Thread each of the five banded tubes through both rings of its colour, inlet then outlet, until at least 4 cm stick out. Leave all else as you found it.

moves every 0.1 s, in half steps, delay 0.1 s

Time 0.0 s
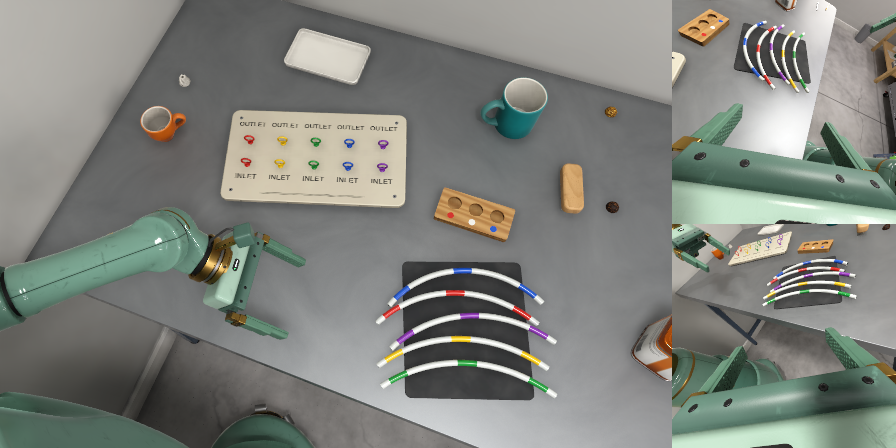C567 R541711224475556579597510524110e517648128 L474711306575563478481488402110e370663286

hold
B502501499
B506502497
B511504493
B517506489
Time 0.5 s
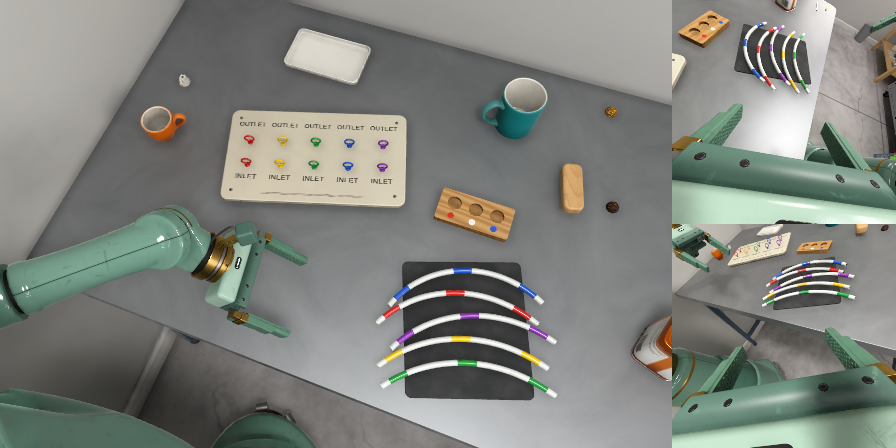C567 R542711225475556579597510523110e518648129 L475711307575563478481488403110e371663288

B522508487
B526509485
B530510482
B533511480
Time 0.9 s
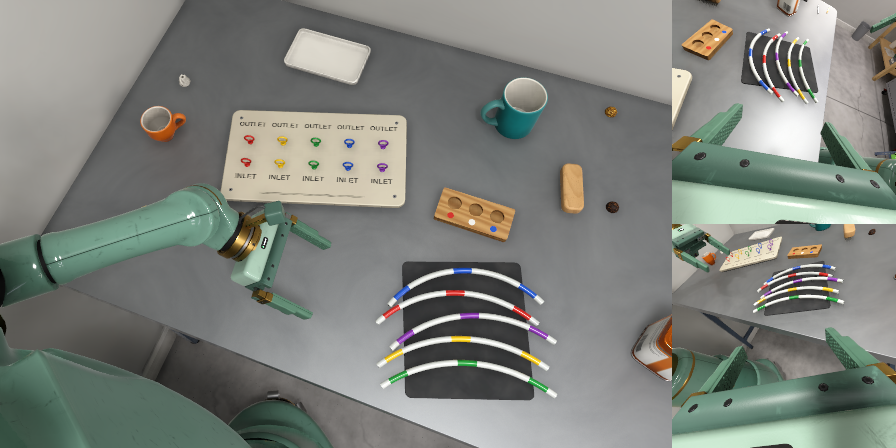C567 R548711229479556580598510519110e520648134 L485711314573563474477488404110e379663298

B534512480
B535512480
B534512480
B531511481
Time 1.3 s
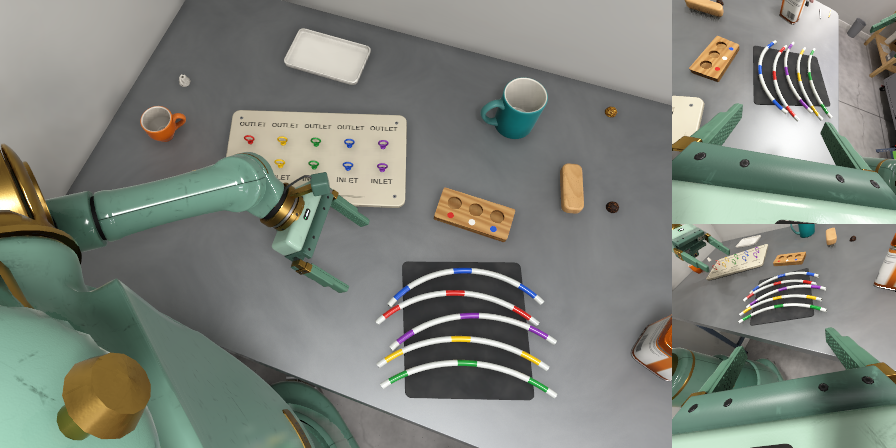C567 R558711236483556581599510513110e523648142 L500711324572563470471488405110e392663314

B529510482
B525509485
B520507488
B515505491
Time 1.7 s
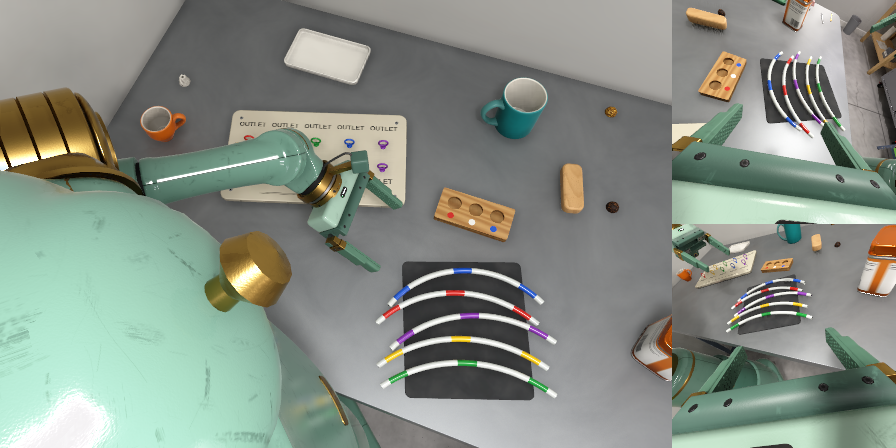C567 R566711240487556582599510509110e526648148 L512711331570563466466488407110e405663328

B510504494
hold
hold
hold
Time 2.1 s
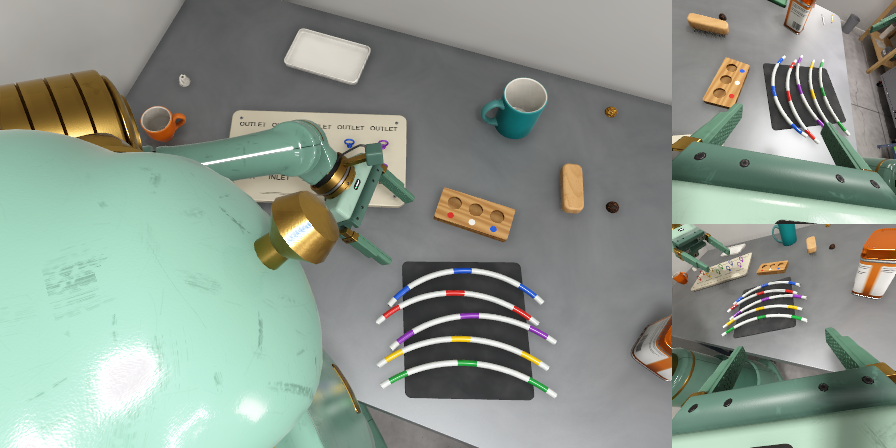C567 R568711241489556582599510507110e528648151 L516711334570563465465488407110e409663332

hold
hold
hold
hold
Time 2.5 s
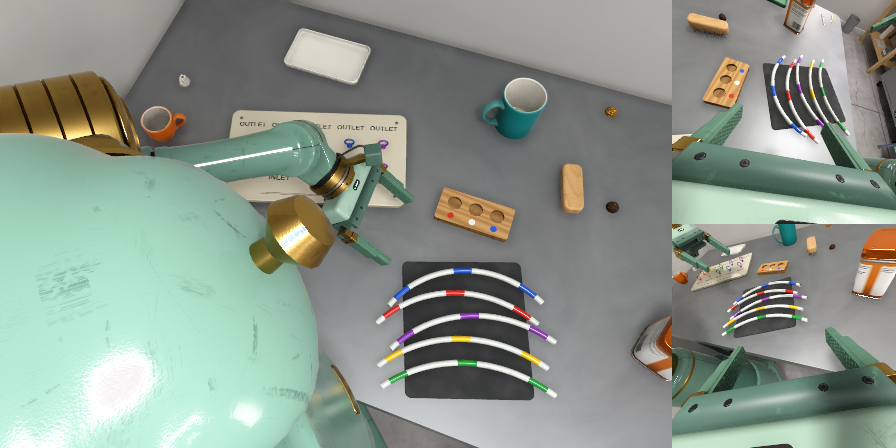C567 R568711241489556582599510507110e528648151 L516711333570563465465488407110e409663332

hold
hold
L502500499502504499500
L503500495507508498500
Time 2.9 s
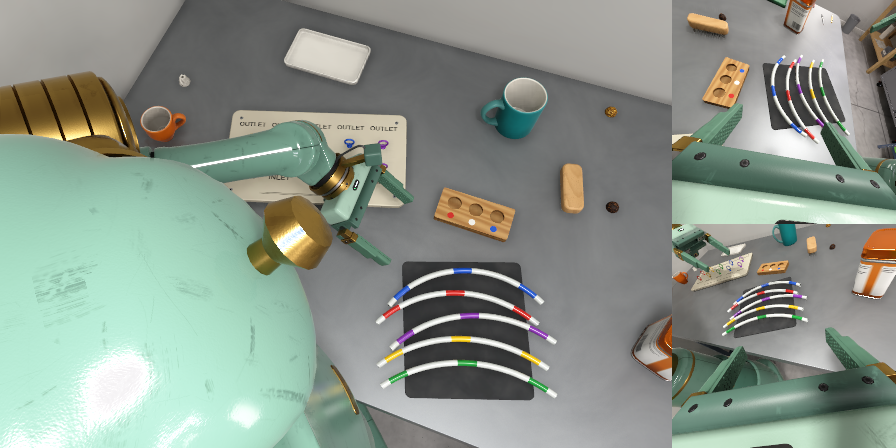C567 R568711241489556582599510507110e528648151 L516711333570563465465488407110e409663332

L506502493512512495500
L509502490517518492500
L512502487521522491500
L514502485526528488500
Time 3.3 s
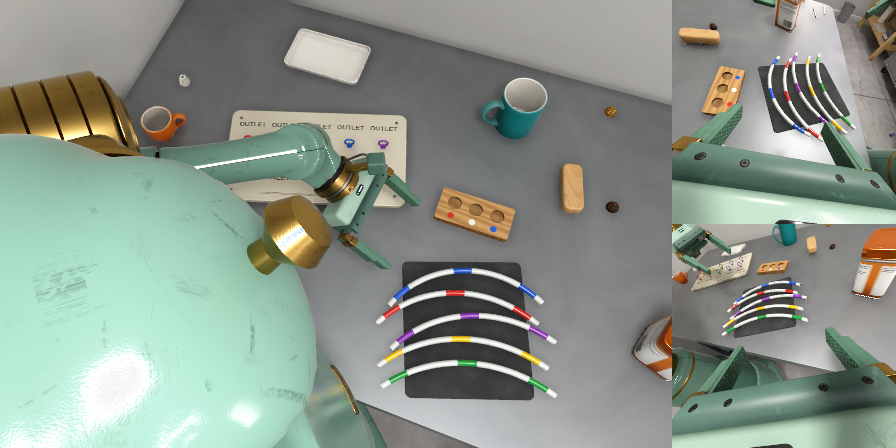C567 R568711241489556582599510507110e528648151 L517711331569563464454499411110e411663333

L515504481531532485500
L516504477535538485500
L519504476538542481500e522508502
L521504475543546478500e525508500
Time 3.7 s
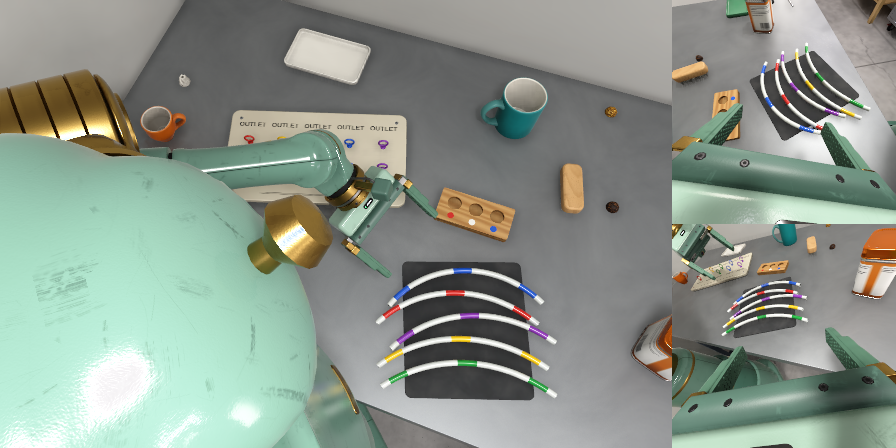C567 R568711241489556582599510507110e528648151 L521712327566565463435525429110e414664334

L524504473546552477500e528508503
L524504471550556476500
L524506471552560475500
L525504469555564471500e533504509
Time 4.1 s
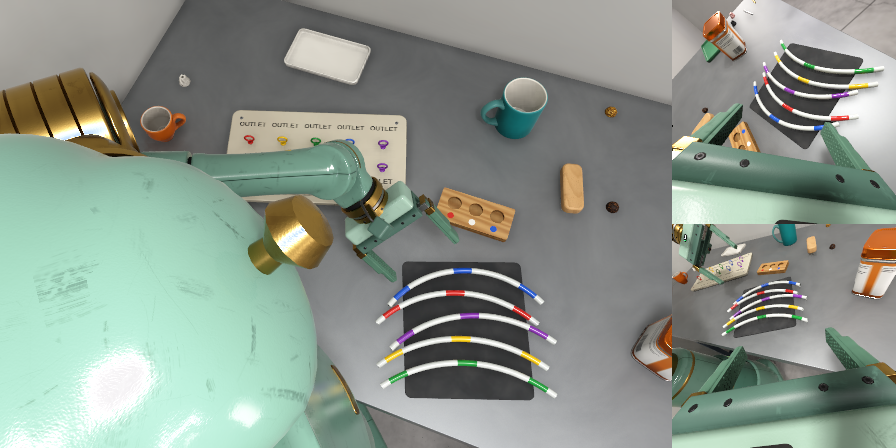C567 R568711241489556582599510507110e528648151 L526714321563567461422557473110e420666335

L525504469558568470500e533504507
L525504469558570468500e535504507
L527504470561574467500e537504510
L527502470563578465500e537502510
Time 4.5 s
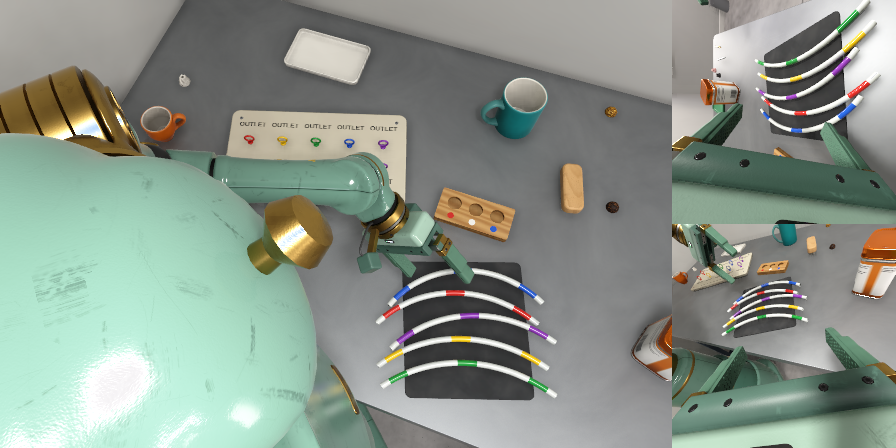C567 R568711241489556582599510507110e528648151 L531715315558570460441571538110e427666337

L524502471566580464500e539500510
L524504473566582464500e538498512
L523504475566584464500e539498510
L523502477568586464500e539496510
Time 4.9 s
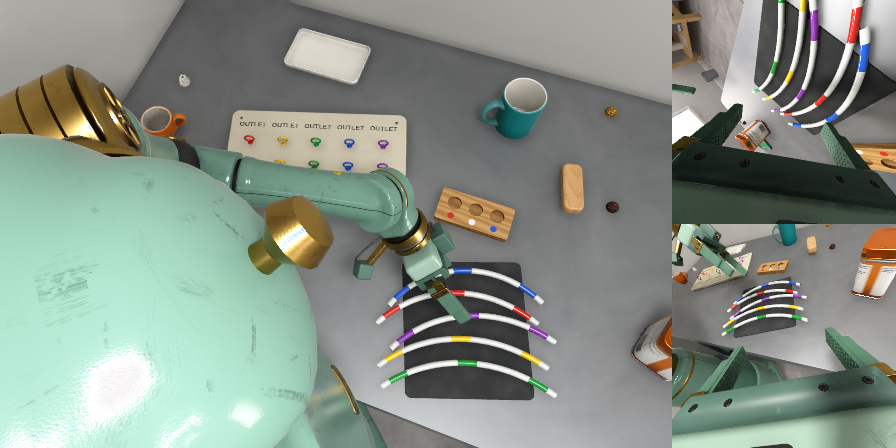C567 R568711241489556582599510507110e528648151 L537716309554575461499547588110e435667339

L522502481568588464500e539494510
L521502483565588466500e538494512
L521502485565588466500e539494510
L520502487567588468500e537492510
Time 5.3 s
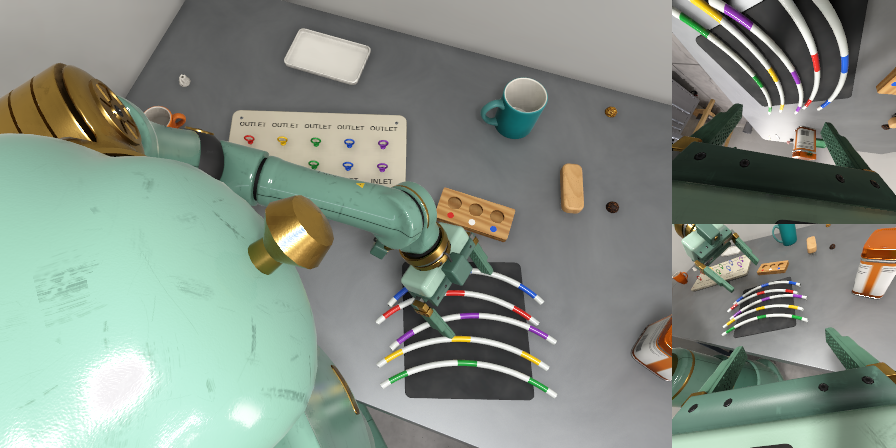C567 R568711241489556582599510507110e528648151 L542717304551579466563493577110e444665341

L519502491566586470500e537490510
L520502493564584471500e535490509
L520500495561582473500e532488511
L517500498561580475500e530488510
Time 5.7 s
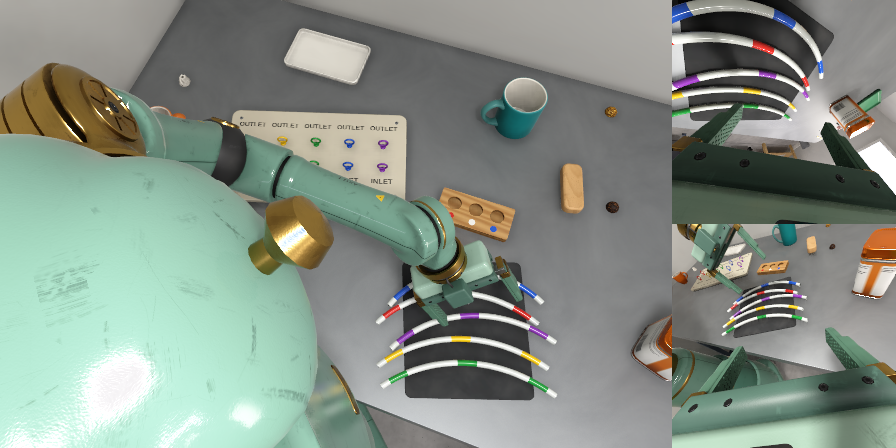C567 R568711241489556582599510507110e528648151 L546717302550583473587452512110e452664343

L516500500558576478500e528488510
L516498502555572480500e529488508
L515498504555570482500e527488507
L515498504552566485500e525488507
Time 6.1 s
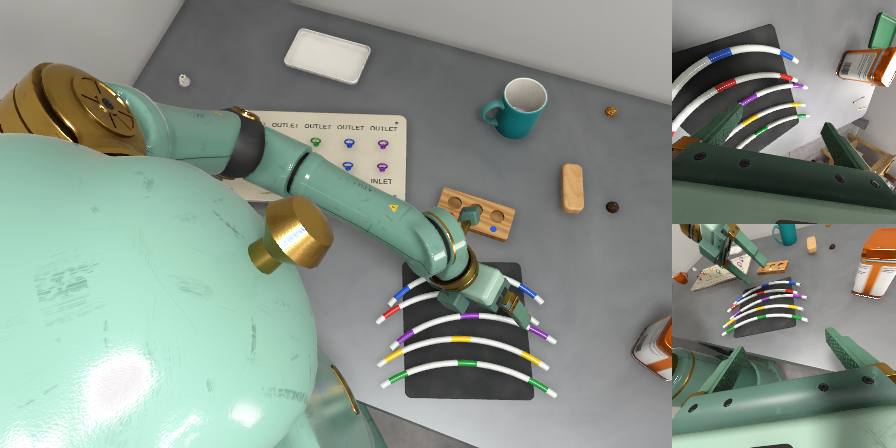C567 R568711241489556582599510507110e528648151 L550717303551584481565448444110e458661346

L514498504547560488500e523490506
L513496506544554489500e521490506
L511498505540550490500e517490505
L511496507536546491500e515490504
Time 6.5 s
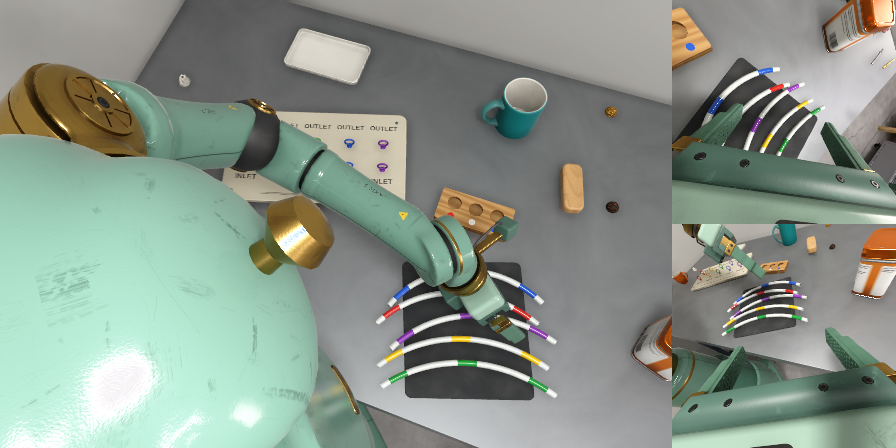C567 R568711241489556582599510507110e528649151 L553717304552585488527471408110e464658347

L509498506531540492500e513490506
L509498506528532495500e514492504
L505498503522526496500e512494503
L505496503518520496500
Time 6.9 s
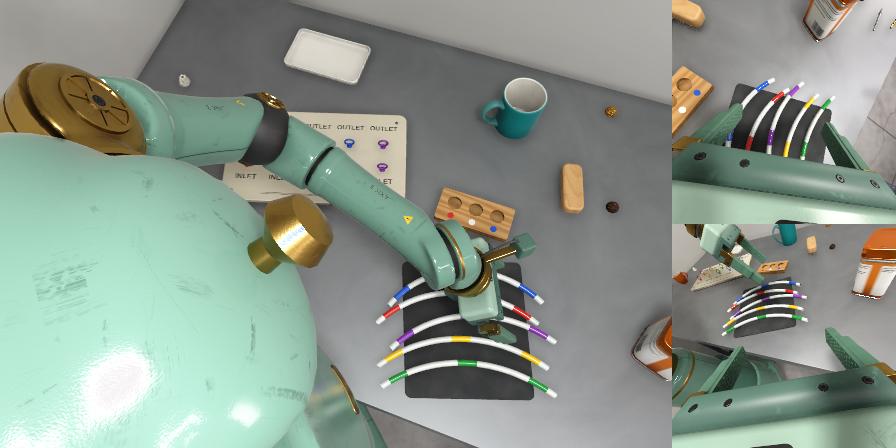C567 R568711241489556582599510507110e528648151 L555717305553584493499492400110e467656348

L503498503513514499500
L502498501506508500500
hold
hold
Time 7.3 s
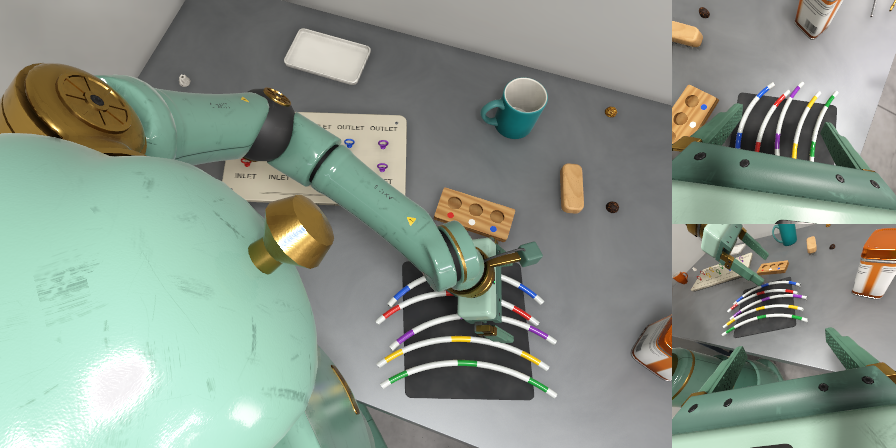C567 R568711241489556582599510507110e528648151 L556717305554584494490500401110e468655349

L496524501500500500460
L494552500500502500460
L492572498500502500460
L492580498501502498460
